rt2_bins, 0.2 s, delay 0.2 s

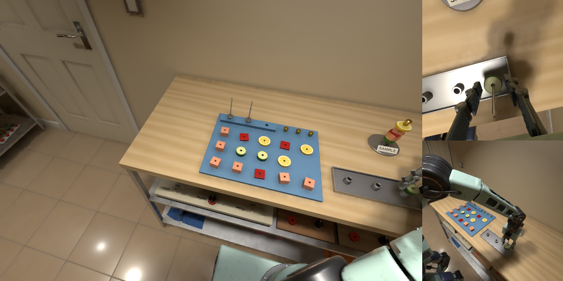R 457 -386 63, 0 0 -100, 2 -100 0, 50. Base. Camera -7 156 659, 60 18 -78, 28 -96 0

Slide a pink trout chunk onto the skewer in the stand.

0 128 128 153 128 128 128 161 128 128 128
